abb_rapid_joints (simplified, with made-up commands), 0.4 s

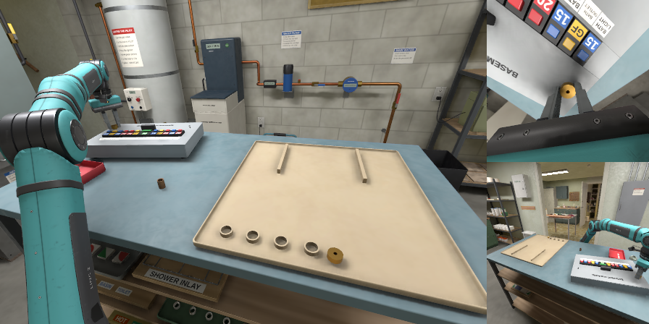R joints -58 33 53 0 94 -24, 545 774 964, 0 0 -100, -99 14 0, 27. Base. Camera 191 -280 1268, 66 57 -49, 63 -78 -6
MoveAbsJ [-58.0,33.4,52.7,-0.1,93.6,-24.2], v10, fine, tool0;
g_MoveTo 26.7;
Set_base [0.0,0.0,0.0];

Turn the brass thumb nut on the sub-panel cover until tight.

MoveAbsJ [-57.9,33.3,53.0,0.0,93.5,0.3], v10, fine, tool0;
g_MoveTo 0.0;
Set_base [0.1,0.1,0.0];
